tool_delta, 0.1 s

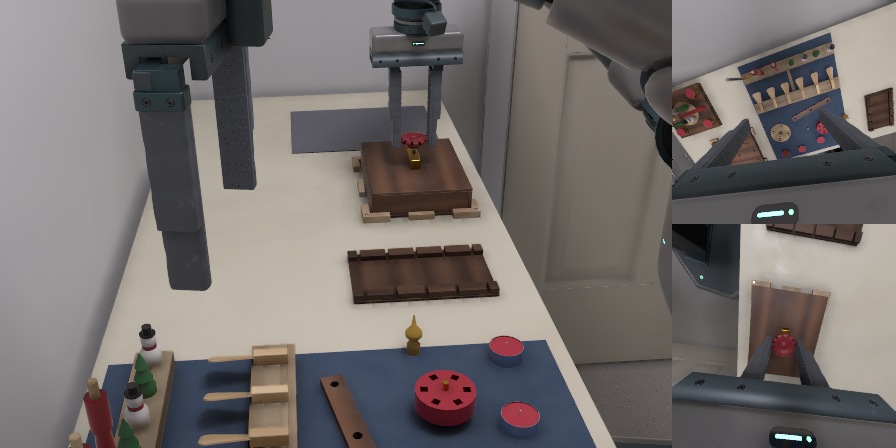R 106 480 1146, 0 100 0, -100 0 -6, 42. L -88 260 492, 0 100 0, 12 0 99, 128. Base. Camera 563, -1 48 88, 100 3 0

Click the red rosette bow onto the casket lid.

R500500502500500500490 L500500500500500500500 B500500500
